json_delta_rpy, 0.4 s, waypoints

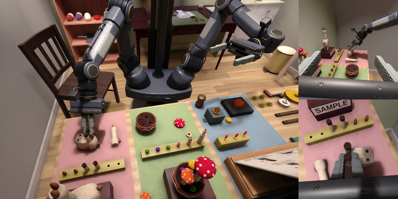R 579 -294 95, 61 0 -79, -1 -100 0, 12. L 392 199 314, 38 -92 -7, -92 -37 -13, 110. Base. Camera 881 -75 591, -69 1 -73, -1 100 2

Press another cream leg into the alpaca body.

{"right": {"position": {"x": 0.2, "y": -0.2, "z": -2.3}, "rotation": {"roll": 0.0, "pitch": -0.1, "yaw": 0.0}, "grip": 0.00}, "left": {"position": {"x": -0.5, "y": 0.0, "z": 0.3}, "rotation": {"roll": 0.0, "pitch": -0.1, "yaw": 0.0}}, "base": {"forward": -0.1, "left": 0.1, "turn_left": 0.0}}
